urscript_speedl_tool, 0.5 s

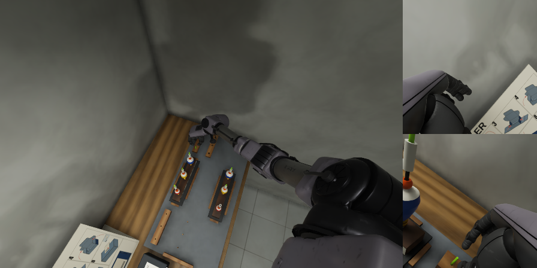R -32 907 459, -5 99 -11, -97 -3 22, 8, tips 15 30 125, 22 62 126, 5 43 74, -11 40 66, -27 38 59. L -434 592 -173, 0 100 0, 81 0 -58, 96, tips 15 12 123, 26 -105 124, 5 -106 125, -16 -106 122, -40 -102 103. Base. Head -54 60. Camera 987, 0 87 50, 100 0 0

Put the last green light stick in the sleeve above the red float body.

speedl(in_tool([0.003, -0.001, 0.045, 0.00, 0.00, 0.00]), a=5) # right
rq_move(235) # right
set_thumb([0.000, 0.000, 0.000]) # right
set_index([0.000, 0.000, 0.000]) # right
set_middle([0.000, 0.000, 0.000]) # right
set_ring([0.000, 0.000, 0.000]) # right
set_little([0.000, 0.000, 0.000]) # right
speedl(in_tool([0.000, 0.000, 0.000, 0.00, 0.00, 0.00]), a=5) # left
rq_move(0) # left
set_thumb([0.000, 0.000, 0.000]) # left
set_index([0.000, 0.000, 0.000]) # left
set_middle([0.000, 0.000, 0.000]) # left
set_ring([0.000, 0.000, 0.000]) # left
set_little([0.000, 0.000, 0.000]) # left
set_base([0.000, 0.000, 0.000])
set_head([0.00, 0.00])
